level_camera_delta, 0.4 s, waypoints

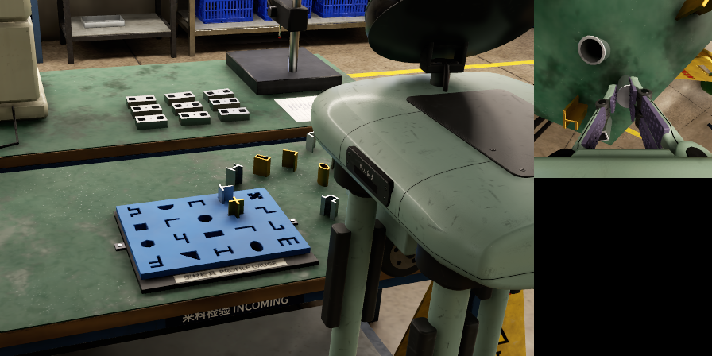R 450 813 1597, 0 100 0, 60 0 80, 18. Base. Camera 851, 2 44 90, 100 -4 0

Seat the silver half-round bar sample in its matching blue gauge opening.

R475435497500496500491 B500500500
